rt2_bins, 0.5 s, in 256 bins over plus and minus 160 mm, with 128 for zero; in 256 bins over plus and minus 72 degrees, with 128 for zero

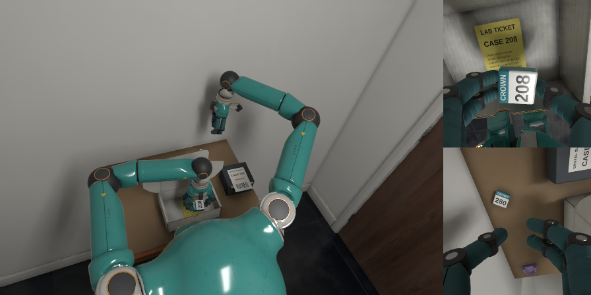R 517 -296 229, 6 14 -99, -95 32 -1, 22, tips 0 -20 145, 12 19 147, -12 19 146. L 303 -113 78, 0 0 -100, -36 -93 -1, 40, tips 0 29 145, 12 -28 147, -12 -28 147. Base. Camera -195 189 1067, 54 -40 -74, -51 -86 10

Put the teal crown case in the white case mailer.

0 128 128 128 128 128 128 210 128 128 128 128 128 128 128 128 128 128 128 91 128 128 128 204 128 128 128 128 128 128 128 128 128 128 128 128
